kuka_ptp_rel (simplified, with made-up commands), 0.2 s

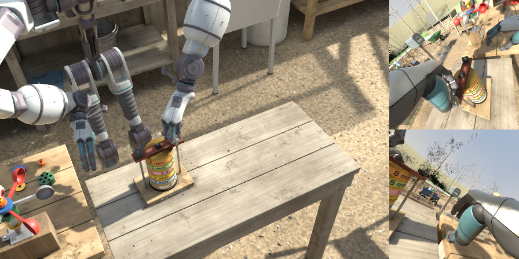R joints 99 46 -147 136 -13 -110 138, 501 -270 932, 56 -23 -80, 74 -30 61, 50, tips 21 23 153, 33 93 155, 9 93 154. L joints 130 27 -145 112 63 -11 50, 629 24 1018, 1 -1 -100, -57 82 -1, 20, tips 20 -38 152, 33 -79 154, 8 -80 154. Torso joints 548. Base. Camera 1568 -449 2088, -61 36 -71, 55 83 -5

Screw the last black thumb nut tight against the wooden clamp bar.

R: PTP_REL {A1 0.32, A2 0.03, A3 0.07, A4 0.24, A5 0.01, A6 -0.19, A7 -0.17}
R: GRIP(50.0)
L: PTP_REL {A1 1.59, A2 -1.59, A3 -2.24, A4 -0.71, A5 11.24, A6 3.84, A7 -12.52}
L: GRIP(5.4)
SET_torso({t1 -1.3})
